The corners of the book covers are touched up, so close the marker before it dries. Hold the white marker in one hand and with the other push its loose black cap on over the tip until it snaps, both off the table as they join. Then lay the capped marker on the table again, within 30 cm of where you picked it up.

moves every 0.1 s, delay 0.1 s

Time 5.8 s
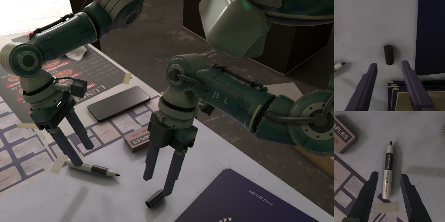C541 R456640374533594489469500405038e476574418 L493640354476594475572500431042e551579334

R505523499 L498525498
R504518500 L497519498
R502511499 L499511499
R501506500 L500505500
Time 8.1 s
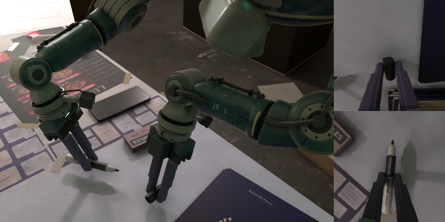C541 R458643374532594490469500405016e477575417 L493643353476594477571501429019e552580335

R505486505500496500500 L497487515504515502500
R507491506500495499500 L497492519505518502500e502495490
R507494506500495499500 L497495520506519502500e501495491
R506495506500495500500 L497495520506519502500e502495492
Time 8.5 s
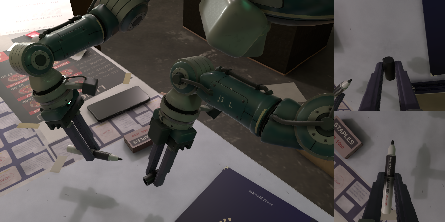C541 R460637375533594491475500403016e477576422 L492638360470595488554506416019e552578332

R506495506500495500500 L497495520506519502500e502496493
R507495506500495500500 L498495520506519502500
R507495505500495499500 L498496519505519502500
R507495506500495499500 L498495520505519503500
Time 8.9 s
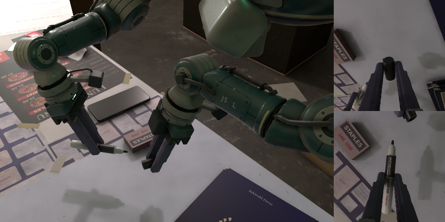C541 R463635378533594494482500402016e478578425 L491636368466594505527515405019e553576328

R506495506500494500500 L498495520506519503500
R506495506500494500500 L498495520506518502500
R506495505500495500500 L498495518506517502500
R505496504500496500500 L499496515504514502500
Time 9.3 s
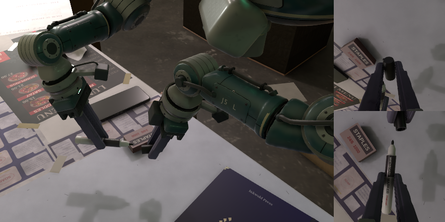C541 R465633380534594496489499401016e478578427 L490634375466592519505522403019e552575327

R503497503e497498505 L500497510503510501500
R502499501 L500499506502505500500
L499499502501502500500
R500500500500500499500
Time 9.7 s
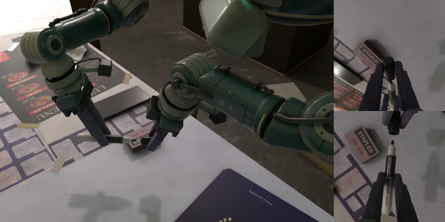C541 R466632381534594497492499400016e477578428 L490633379468591527493526404019e551574327

hold
L500500500
hold
L498501500
L494501501500501500500
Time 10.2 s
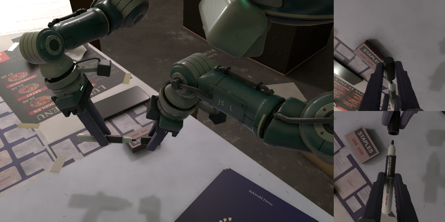C541 R466632381534594497492500400016e477578428 L490633379468591527493526404019e551574327

L490501501
L488500501
L489500500
L490500501
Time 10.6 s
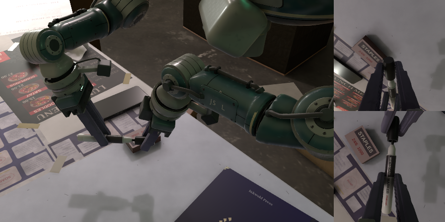C541 R466632381534594497492500400016e477578428 L486633380468591527492526404019e548573329

L491500500
L492500501
L493500501
L493500500
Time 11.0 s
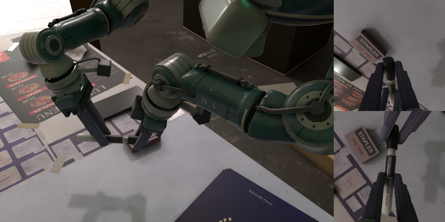C541 R466632381534594497492500400016e477578428 L482633380468591527492526404019e546573331

L493500500
L494500500500500501500
L495501500500500502500
L494501500500500503500
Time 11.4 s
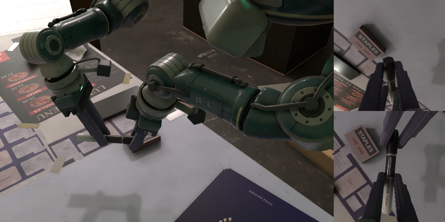C541 R466632381534594497492500400016e477578428 L481633380468591527492526404019e545572332

L493500500
L492500501
hold
hold
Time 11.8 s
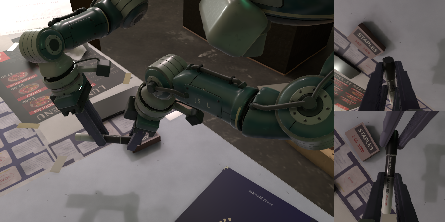C541 R465632381532595497492500400016e477578429 L479634380467590528491526404019e545572333

L495500500
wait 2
L499499500500500500500
L503499499499500499500
L506499499499500499500
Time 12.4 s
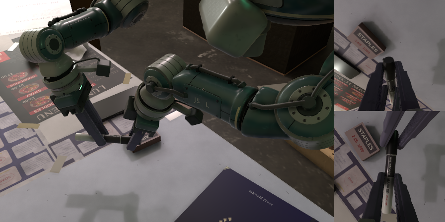C541 R465632381533594497492499400016e477578429 L480633380468590528492526404019e545572333

L506500500
L505500500500500500500
hold
hold
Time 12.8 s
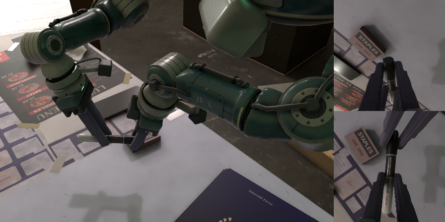C541 R467632381535594497492499400016e477578428 L481633380468591527492526404019e546572332

hold
L500501500
L498501500500500500523
hold
L499500500
hold
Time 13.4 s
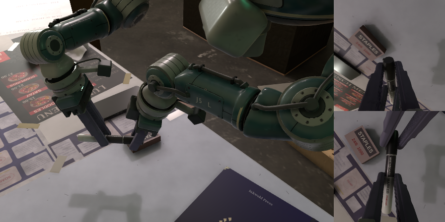C541 R466632381534594497492499400016e477578428 L481633380468591527492526404023e545572332

hold
hold
L500499500
L501496499
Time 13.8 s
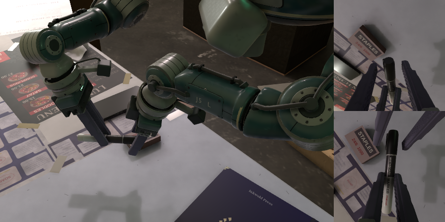C541 R466632381534594497492500400016e477578428 L481633380468591527492526404042e545572332

R499502499500501500500 L504492497
R492511492500507500500 L514486492e508494483
R483522484500513500500 L524481487
R479530480500516499500 L531481483
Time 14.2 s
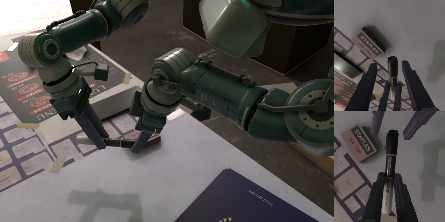C541 R464635379535594495486500401016e477578427 L484629378468591527492526404042e546571329

R480531482500516500500 L531484484
R487525489500511501500 L521491490
R494516496
R498509500
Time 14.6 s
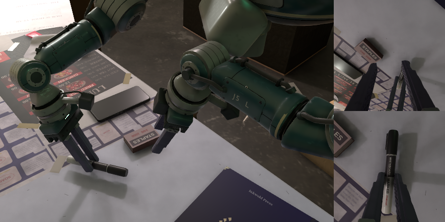C541 R458646373534593489469500405016e476573416 L494624372468591527492526404042e555569320

R499505500
hold
hold
hold
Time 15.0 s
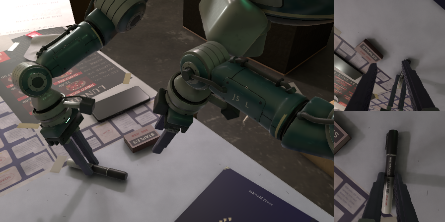C541 R458648373534594489469500405016e476573415 L494624373468591527492526404042e555569319

R500500500500500500522
hold
hold
hold
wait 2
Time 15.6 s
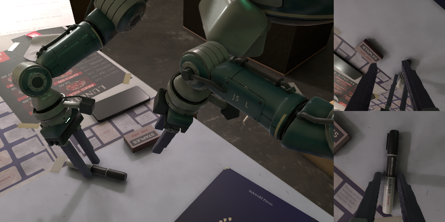C541 R458648373534594489469500405032e476573415 L494624373468591527492526404042e555569320

hold
hold
hold
R500498500
R499493501
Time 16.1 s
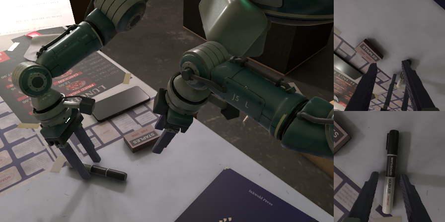C541 R458648373534594489469500405038e476573415 L494624373468591527492526404042e555569320

R496478502
R493462502
R492452503
R492453503
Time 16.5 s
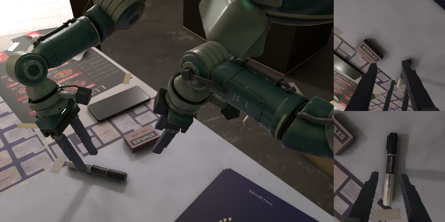C541 R456637374533594489469500405038e474573420 L494624373468591527492526404042e555569319

R495469502
hold
R501498500 L501500500
hold
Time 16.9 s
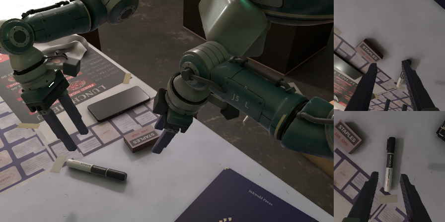C541 R454627375533594489469500405038e473571421 L494624373468591527492526404042e555569319

hold
hold
hold
hold
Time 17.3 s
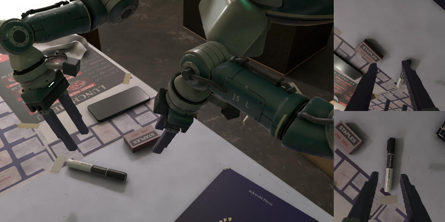C541 R454627375534594489469500405038e473571421 L494624373468591527492526404042e555569319

hold
hold
hold
hold
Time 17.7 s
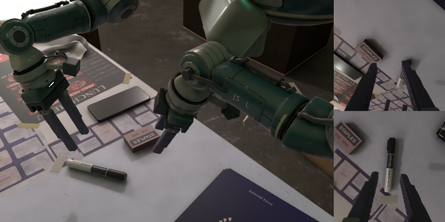C541 R454627375534594489469500405038e473571421 L494624373468591527492526404042e555569319

done
